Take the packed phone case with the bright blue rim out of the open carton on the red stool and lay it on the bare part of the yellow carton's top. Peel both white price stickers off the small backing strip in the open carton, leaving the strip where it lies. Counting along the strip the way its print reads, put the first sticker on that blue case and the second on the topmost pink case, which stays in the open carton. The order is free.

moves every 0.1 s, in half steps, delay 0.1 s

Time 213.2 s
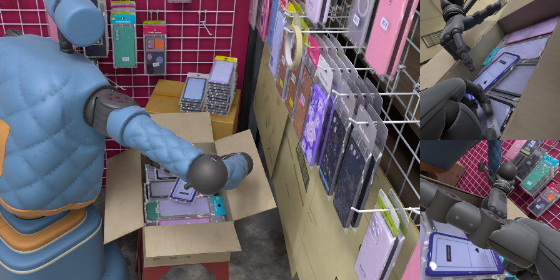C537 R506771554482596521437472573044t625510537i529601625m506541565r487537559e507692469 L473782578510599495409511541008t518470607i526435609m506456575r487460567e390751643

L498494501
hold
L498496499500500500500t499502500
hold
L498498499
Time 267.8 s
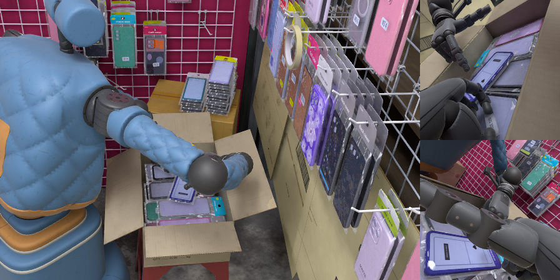C537 R506771554482596521437472573044t625510537i529601625m506541565r487537559e507692469 L473783580506600495416508554009t518470606i526432609m506456569r487459562e395743650

L496506501501500498500
hold
hold
hold
L497504503498500499500
L497504503499500498500
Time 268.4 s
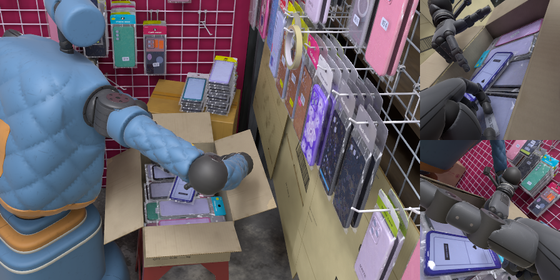C537 R506771554482596521437472573044t625510537i529601625m506541565r487537559e507692469 L473783580507600495417509554009t517470606i526432609m506456569r487459562e395743650

hold
hold
L496504501499498498500i500501500
hold
hold
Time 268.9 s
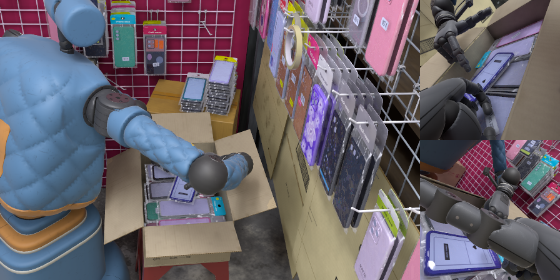C537 R506771554482596521437472573044t625510537i529601625m506541565r487537559e507692469 L473783580509599494416511554007t518468605i526435608m506456569r487459562e393743651

L498504501498500499500t500501502
hold
L498504501499500498500i500501500
Lt500500501
hold
